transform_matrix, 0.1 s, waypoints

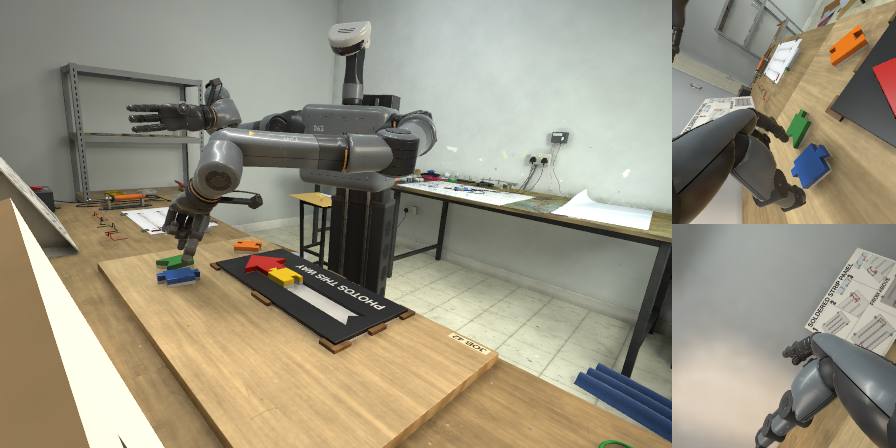R 514 -284 1214, 89 46 -2, 46 -88 -14, 96, tips 17 -13 122, 29 106 124, 6 107 125, -18 107 121. L 621 -109 942, 26 -21 -94, 49 87 -6, 45, tips 16 -4 123, 27 -87 125, 6 -43 74, -13 -41 66. Base. Camera 1140 483 1209, -88 -41 -26, -44 90 6
right matrix: 0.082 0.455 0.887 0.514 -0.110 -0.880 0.462 -0.284 0.990 -0.136 -0.022 1.214; gripper: 0.096; thumb: 0.017 -0.013 0.122; index: 0.029 0.106 0.124; middle: 0.006 0.107 0.125; ring: -0.018 0.107 0.121
left matrix: -0.831 0.492 0.259 0.621 0.448 0.869 -0.210 -0.109 -0.329 -0.058 -0.943 0.942; gripper: 0.045; thumb: 0.016 -0.004 0.123; index: 0.027 -0.087 0.125; middle: 0.006 -0.043 0.074; ring: -0.013 -0.041 0.066
base: 0.000 0.000 0.000

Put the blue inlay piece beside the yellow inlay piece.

right matrix: 0.082 0.456 0.886 0.514 -0.110 -0.880 0.463 -0.284 0.991 -0.135 -0.022 1.214
left matrix: -0.869 0.404 0.287 0.629 0.362 0.913 -0.188 -0.121 -0.338 -0.059 -0.939 0.936; gripper: 0.046; thumb: 0.017 -0.004 0.123; index: 0.027 -0.088 0.125; middle: 0.006 -0.043 0.075; ring: -0.013 -0.041 0.065
base: 0.001 0.000 0.000
